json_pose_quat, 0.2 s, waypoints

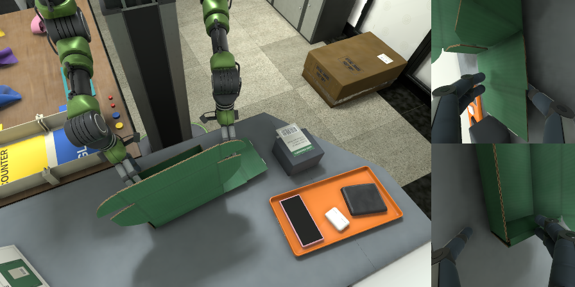R 425 -158 61, 48 30 -83, 86 2 50, 105, tips 0 -61 145, 12 60 147, -12 61 146. L 420 141 42, 72 -16 -68, -66 15 -73, 60, tips 0 39 145, 12 -38 147, -12 -38 146. Base. Camera 861 -61 821, -52 18 -84, 34 94 0
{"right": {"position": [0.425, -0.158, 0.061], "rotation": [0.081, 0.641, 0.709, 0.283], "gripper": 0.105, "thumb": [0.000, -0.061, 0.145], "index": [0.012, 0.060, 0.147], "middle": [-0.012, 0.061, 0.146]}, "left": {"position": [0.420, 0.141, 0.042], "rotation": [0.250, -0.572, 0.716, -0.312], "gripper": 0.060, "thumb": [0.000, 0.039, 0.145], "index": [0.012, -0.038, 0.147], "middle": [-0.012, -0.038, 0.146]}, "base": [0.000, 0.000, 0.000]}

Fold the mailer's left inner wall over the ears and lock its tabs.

{"right": {"position": [0.420, -0.157, 0.050], "rotation": [0.059, 0.654, 0.708, 0.261], "gripper": 0.091, "thumb": [0.000, -0.062, 0.145], "index": [0.012, 0.061, 0.146], "middle": [-0.012, 0.019, 0.146]}, "left": {"position": [0.443, 0.148, 0.048], "rotation": [0.248, -0.567, 0.719, -0.314], "gripper": 0.061, "index": [0.012, -0.039, 0.147], "middle": [-0.012, -0.039, 0.147]}}
